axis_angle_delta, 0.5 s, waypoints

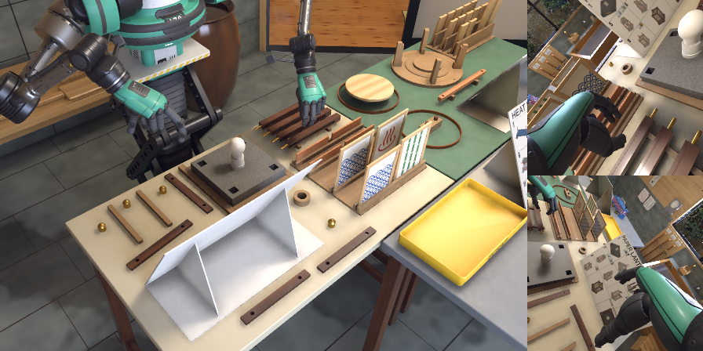R 435 -275 324, 0 0 -100, 77 64 0, 96, tips 15 -12 123, 24 105 124, 6 106 125, -10 40 66, -21 39 59. L 409 236 108, 0 0 -100, -90 44 0, 28, tips 15 -25 124, 24 -68 125, 6 -68 126, -10 -40 66, -22 -39 59. Base. Camera 1241 -667 980, -55 49 -67, 66 75 1

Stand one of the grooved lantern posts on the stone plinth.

right position: 0.0 0.0 0.0; thumb: 0.0 0.0 0.0; index: -0.1 0.0 0.0; middle: 0.0 0.0 0.0; ring: 0.0 0.0 -0.1; little: 0.0 0.0 0.0
left position: -1.3 5.1 -3.6; rotation: 0.00 0.00 1.00 25.7; gripper: 2.8; thumb: 0.0 0.0 0.0; index: 0.0 0.0 0.0; middle: 0.0 0.0 0.0; ring: 0.0 0.0 0.1; little: 0.0 0.1 0.0
